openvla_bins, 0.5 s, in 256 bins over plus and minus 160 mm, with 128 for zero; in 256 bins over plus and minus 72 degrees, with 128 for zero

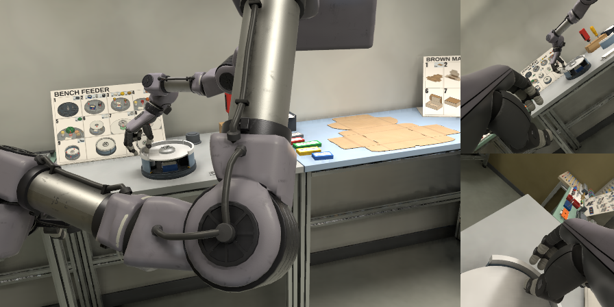R -311 -10 1322, 2 94 33, -94 13 -31, 21, tips 15 27 124, 22 63 125, 5 63 125, -11 40 64, -27 37 59. L -304 119 689, -5 60 80, 18 79 -58, 40, tips 15 -20 124, 23 -75 125, 5 -74 125, -11 -40 66, -27 -37 59. Base. Camera 503, -6 -94 -34

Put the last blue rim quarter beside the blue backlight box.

146 83 121 129 137 130 51 128 131 128 128 129 128 128 128 128 128 128 128 128 128 128 128 128 128 128 128 128 105 128 128 128 128 128 128 128 128 128 128 128 128 128 128 128 128 128 128
